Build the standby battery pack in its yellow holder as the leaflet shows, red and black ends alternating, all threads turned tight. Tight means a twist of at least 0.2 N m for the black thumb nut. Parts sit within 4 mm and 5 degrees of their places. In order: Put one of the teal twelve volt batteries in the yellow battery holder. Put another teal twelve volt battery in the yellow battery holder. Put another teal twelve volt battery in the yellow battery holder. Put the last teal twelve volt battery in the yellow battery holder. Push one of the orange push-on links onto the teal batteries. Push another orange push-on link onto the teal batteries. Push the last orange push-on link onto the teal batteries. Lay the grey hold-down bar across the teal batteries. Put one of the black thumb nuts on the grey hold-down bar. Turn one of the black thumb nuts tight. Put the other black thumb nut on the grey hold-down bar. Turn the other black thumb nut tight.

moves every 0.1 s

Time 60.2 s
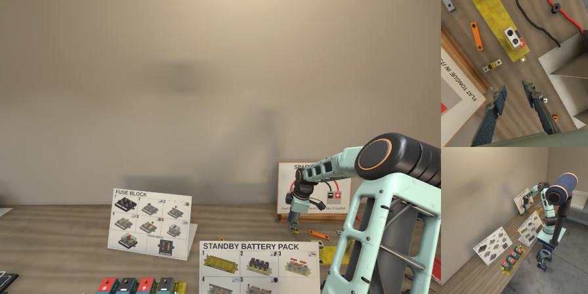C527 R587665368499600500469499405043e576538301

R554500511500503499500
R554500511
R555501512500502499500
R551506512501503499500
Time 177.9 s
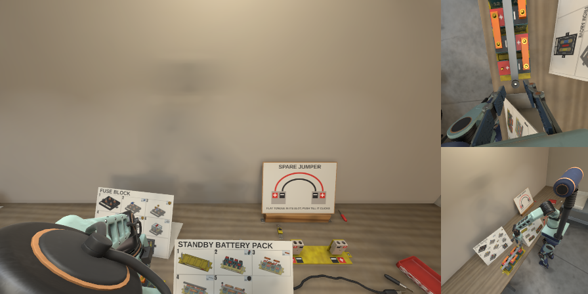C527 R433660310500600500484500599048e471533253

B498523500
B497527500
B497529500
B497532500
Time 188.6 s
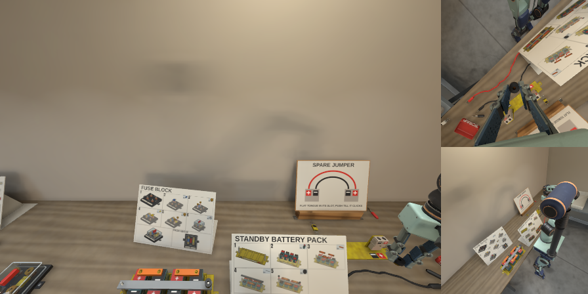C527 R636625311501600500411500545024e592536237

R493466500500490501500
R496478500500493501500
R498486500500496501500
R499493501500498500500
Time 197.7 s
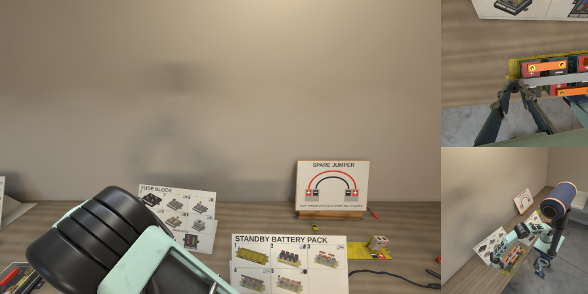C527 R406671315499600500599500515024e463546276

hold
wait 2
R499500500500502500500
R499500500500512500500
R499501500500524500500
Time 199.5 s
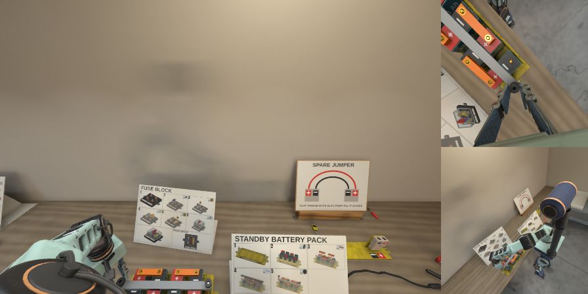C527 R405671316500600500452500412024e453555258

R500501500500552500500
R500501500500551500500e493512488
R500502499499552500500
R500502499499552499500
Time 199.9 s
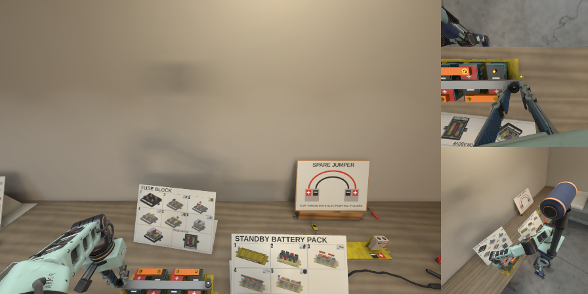C527 R405671316499600500401500484024e451560252

R499502499499551499500e494513489
R499502499500552500500
R499502499500552500500
R499502499499552499500e495513490
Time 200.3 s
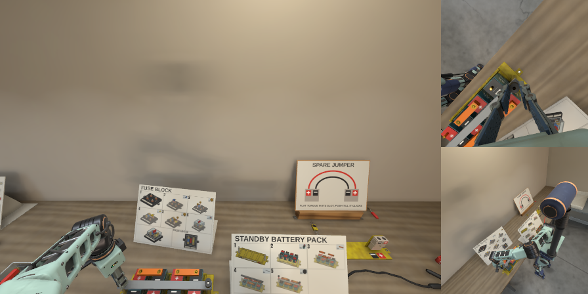C527 R405671316500600500419500559024e448564248

R499502499499551499500
R499502499500551499500e496513491
R499502499500551500500
R498502499500551500500e496512492
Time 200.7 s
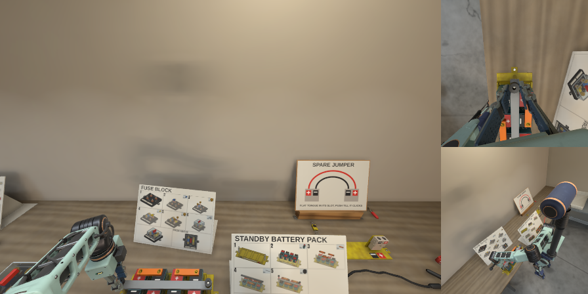C527 R406671316500600500475500597024e447569244

R498502499499552500500
R498502499499551500500e496514494
R498502500499542500500
R498502500500531500510
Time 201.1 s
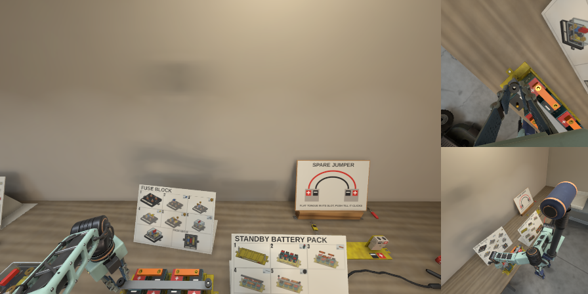C527 R406671315500600500554500584024e445574242

R498502500500517500508
hold
R500501501500501500500
R501499500500498500500
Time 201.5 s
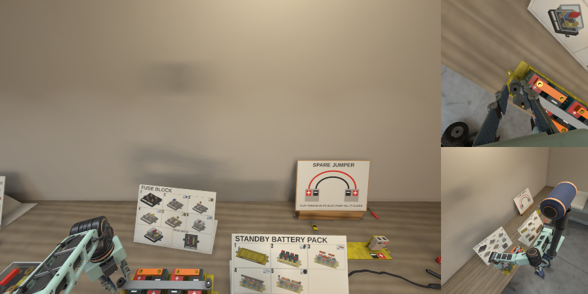C527 R405672315500600500566500575032e446575241

R500499500500488500500
R499500501500475500500
R500501501500462500500e501495505
R500500501500452500500
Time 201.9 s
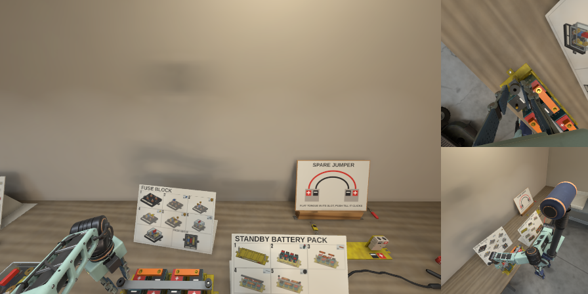C527 R405672315500600500544500590032e446573243

R500500500501448501500e503490505
R500499500500447501500
R501500500500448500500
R500500500501447500500e503490506
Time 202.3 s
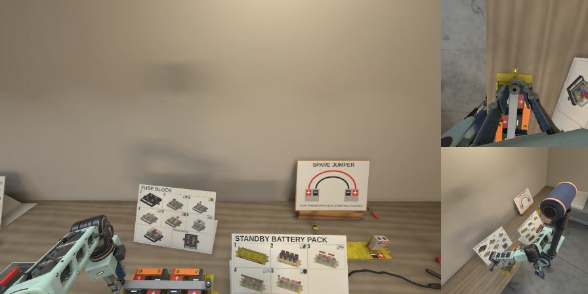C527 R405671316500600500467500594032e447568246

R500500500501448501500
R500500499500447501500e504489508
R500499500500448500500
R500500500501448500500
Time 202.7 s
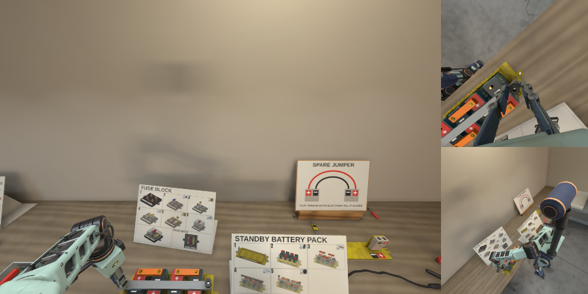C527 R405672315500600500405500532032e449563249

R500499500500448500500e505489510
R500499500500448500500
R500500500500447500500e505490511
R500500500500448501500
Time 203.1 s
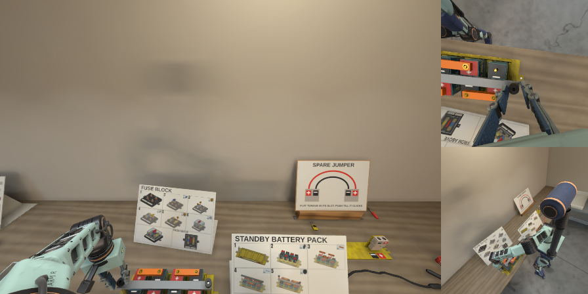C527 R405672316500600500412500453032e451558254

R500500500500448501500
R500500500501448500500e506491511
R500500500501448500500
R500500499500447500500e506492512
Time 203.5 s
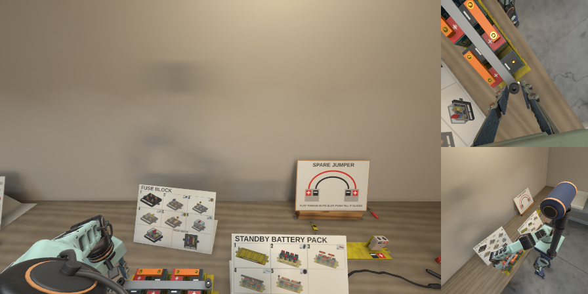C527 R405672316500600500472500404032e454554260

R501500501500448500500
R500500500500447501500
R500499500500448501500e507493513
R500499500500447500500
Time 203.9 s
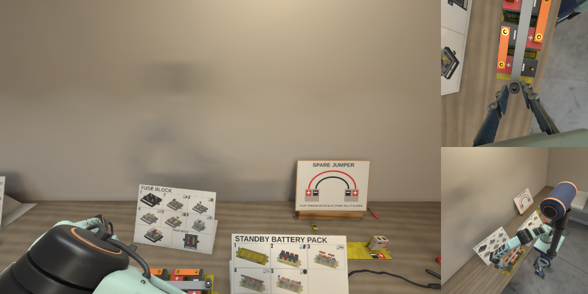C527 R405672316500600500550500413032e457550266

R500500499501447500500
R500500500500449501500
R500500500500448500500e507495514
R500500501500448500500
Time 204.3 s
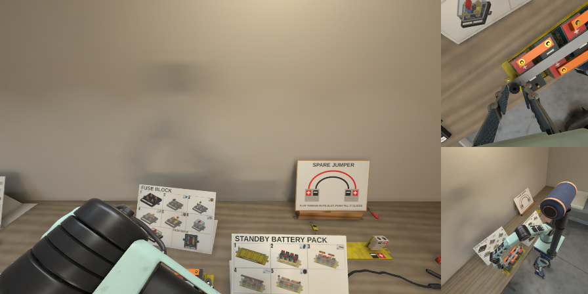C527 R405672316500600500597500475032e460548272

R500500499500447500500
R500499500500447501500e508496514
R500500500500448501500
R501501500500450500500e513498525
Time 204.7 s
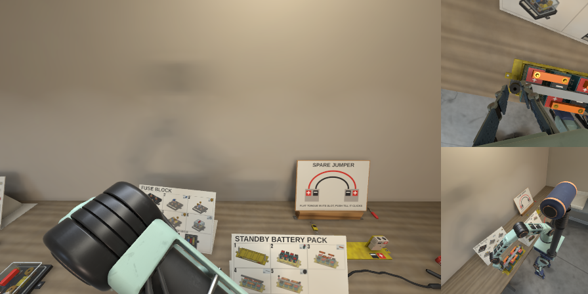C527 R405672315500600500589500545032e464547279

R501500500500456500500e516499531
R500499501500464501500e516500530
R500500499500468500500e519506538
R500501499500470500500e524514550
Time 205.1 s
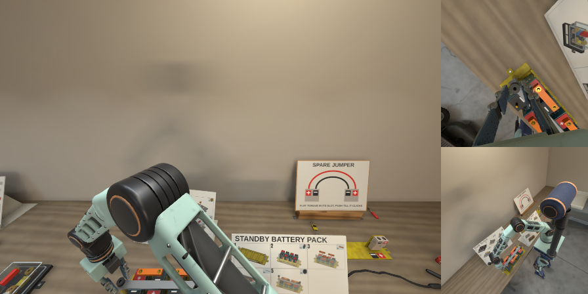C526 R405672315500600500539500592032e471547294

R500500501500472500478e527522555
R499498501500480501500e521520541
R498498501
hold
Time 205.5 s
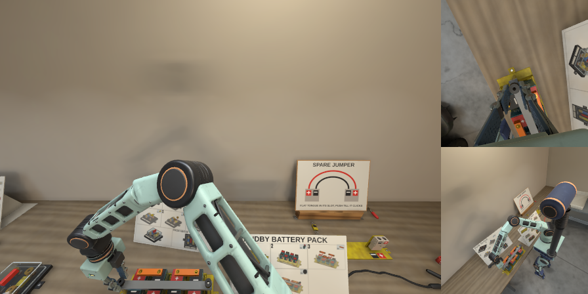C527 R405672315500600501511500599024e479554310

hold
hold
R499499500500512500500
R499499500500526500500
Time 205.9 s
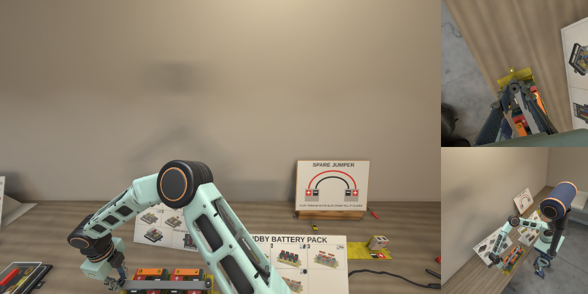C527 R405672315500600500519500598024e479554310

R499499500500539500500
R499500500500548500500
R499500500500553500500
R499500500500552500500
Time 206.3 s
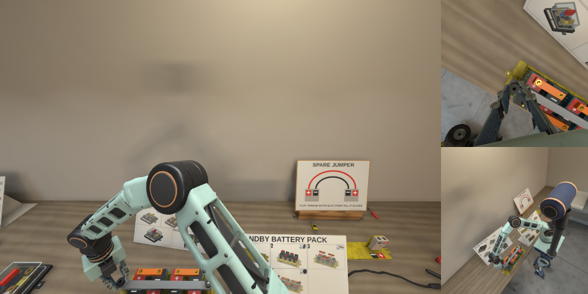C527 R405672316500600500570500572024e476551305

R499500500500552500500
R499500500500553500500
R499500500500554500500
R499500500500553500500
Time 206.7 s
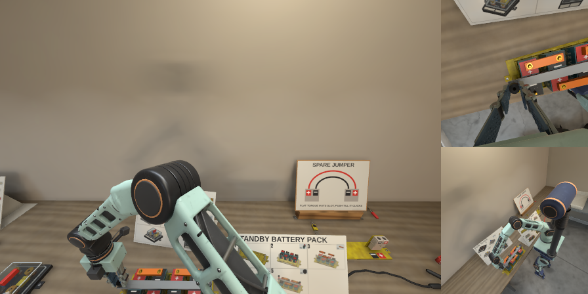C527 R405672315500600500599500490024e473548299

R500500500500553500500
R500500500500553500500
R500500500500552500500
R500500500500552500500
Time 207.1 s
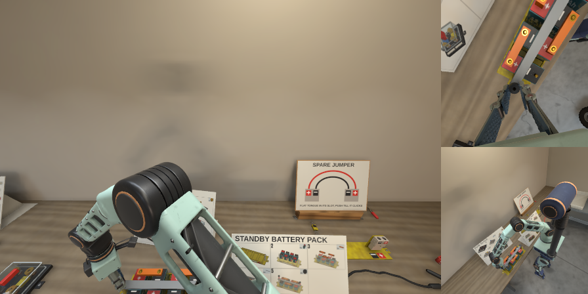C527 R405672316500600500569500427024e470547292

R500500500500553500500
R500500500500553499500e490499481
R500500500500553499500
R500500499500553500500
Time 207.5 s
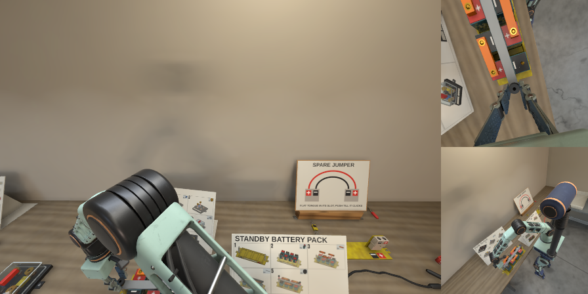C527 R405672316500600500486500401024e467546285

R500500499499553500500
R500500499499553500500
R500500499499552500500
R500500499499553500500
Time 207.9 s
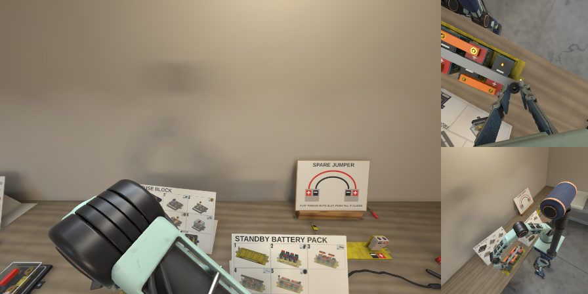C527 R405672316500600500418500442024e464546278

R500501499499553499500
R499501499499553499500e490505481
R499501499500552500500
R499501498500552500500
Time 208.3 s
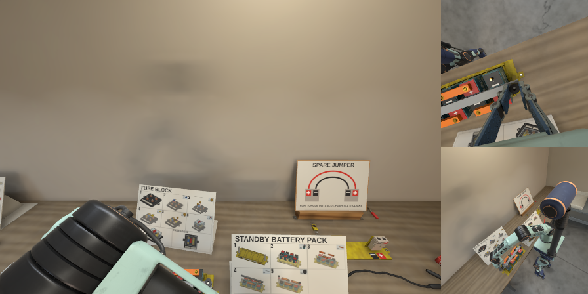C527 R405672316500600500402500519024e460548271

R499501499500553499500
R499501499500552499500
R499501499500552500500
R498501499500552500500
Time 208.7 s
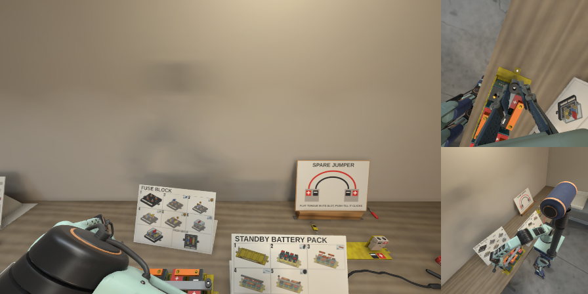C527 R405672316500600500445500584024e457551265

R498501499499553499500
R498501499499552500500
R498501499500552500500e492511484
R498501500500550500500
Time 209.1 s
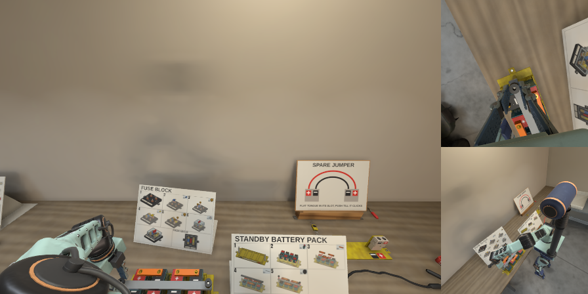C527 R405672315500600500523500597024e453555258

R498501500499543500500
R498501500499531500510
R498501500500517500508
hold
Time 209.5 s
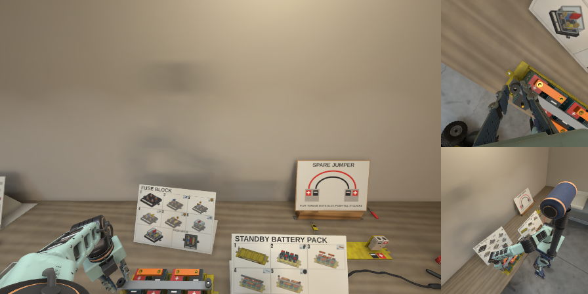C527 R405672315500600500566500575032e452557255

hold
R501500501500498500500
R501500500500488500500
R501500500500475500500
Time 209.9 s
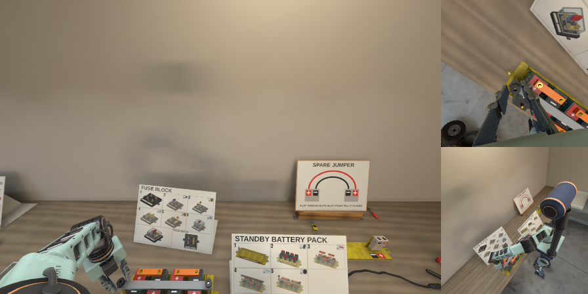C527 R405672316500600500560500580032e452557255

R500500500500462500500
R500500500500452500500e505493510
R500500500500449500500
R500500500500447501500
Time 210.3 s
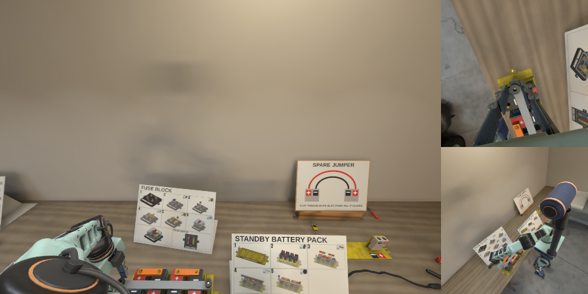C527 R405672315500600500497500600032e454554260

R500500500500447501500
R500500500500447500500
R500500500500447500500
R500499500500449501500
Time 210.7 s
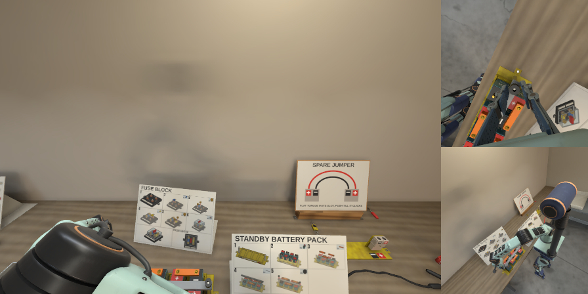C527 R405672316500600500425500566032e458550267

R501499500500449501500e507494512
R500500500500448500500
R500500500500448500500
R500500500500447501500
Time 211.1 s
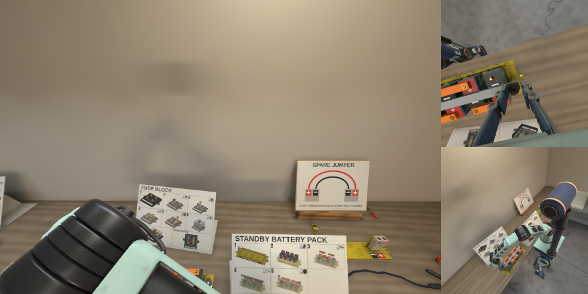C527 R405672316500600500400500502032e461548273

R500500500500448501500
R500500500501448500500
R500500500501447500500
R500500500500447500500
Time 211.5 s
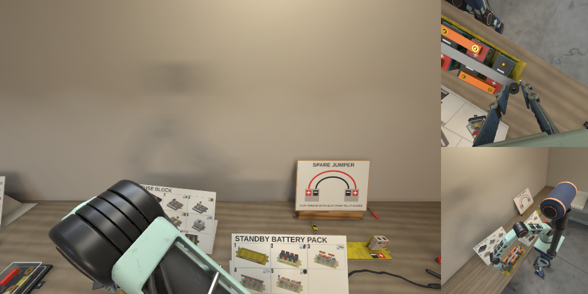C527 R405672315500600501437500423032e464546280

R500500501500448500500
R500500500500449500500
R500500499500447500500e507500514
R501500500500448500500
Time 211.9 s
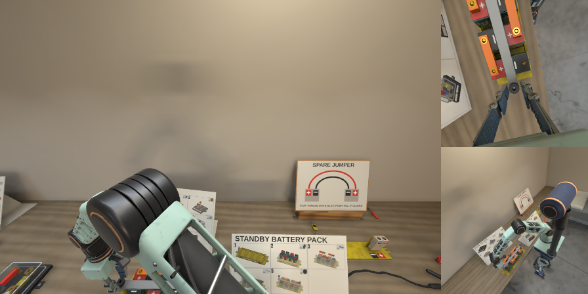C527 R405672315500600500512500401032e468546287

R501500500500447500500
R500500501500447500500
R500500500500448500500
R500500500500447500500
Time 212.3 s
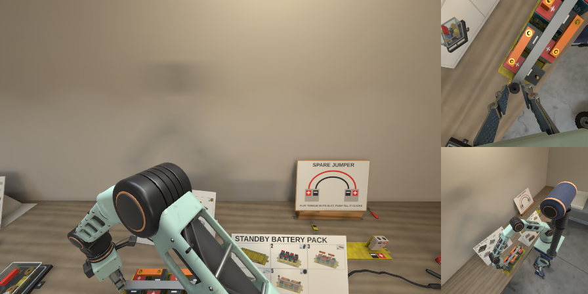C527 R405672315500600500580500440032e471547294

R500500500500448500500
R500500500500449500500e507504513
R500500500500448500500
R500500500500447500500
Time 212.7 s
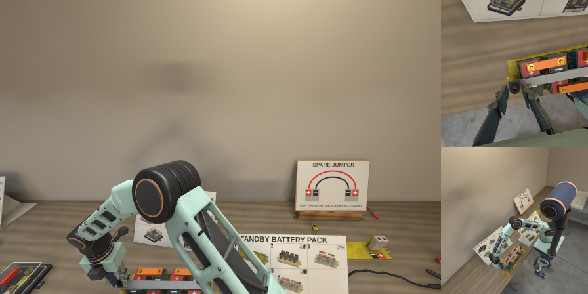C527 R405672315500600500599500516032e474549301

R500500501500448501500
R500500500499449500500
R501500500500448500500
R500500500500449501500e506506511
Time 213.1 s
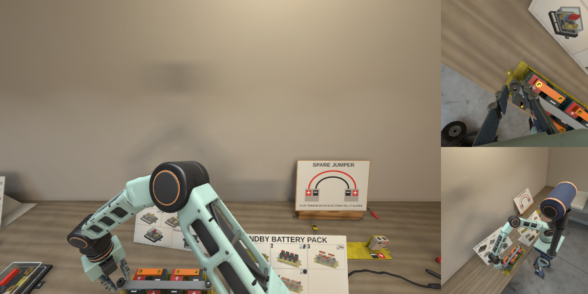C527 R405672316500600500557500582032e478553308

R500500499500458500500
R500500500500468500500e505508511
R500500501500483500500
hold
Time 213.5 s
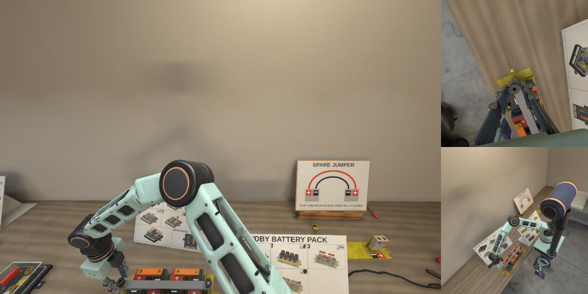C527 R405672316500600500513500599032e480555312

R499500499500500500500
R499500499500500500478
R500500500
hold
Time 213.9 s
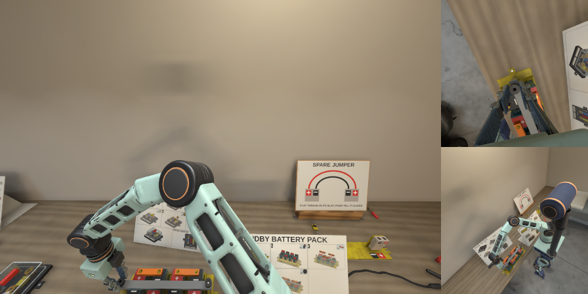C527 R405672316500600500511500599025e480555311

hold
hold
hold
R500500500500513500500
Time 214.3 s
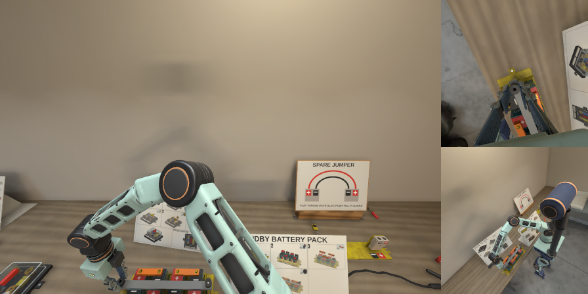C527 R405672316500600500511500599024e480555311

R500500500500527500500
R500500500500538500500
R500500500500547500500
R500500499500551500500
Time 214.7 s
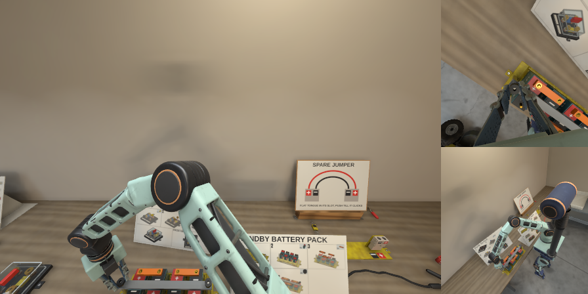C527 R405672316500600500570500572024e478552308

R500500499500553500500
R500500499499553500500
R500500499499552500500
R500500499500552500500
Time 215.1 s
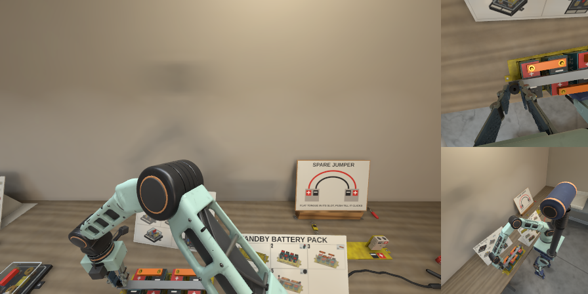C527 R405672316500600500600500499024e475549301

R499500499500552500500
R499500499500552500500
R499501499500552500500
R499501499499552500500
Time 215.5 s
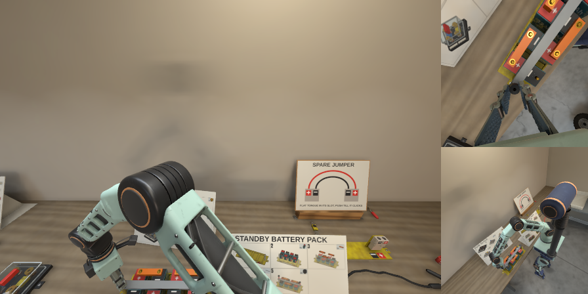C527 R405672316500600500575501434024e471547295

R499501499499552500500
R499501499499552499500
R498501499499552499500
R498501499500553500500
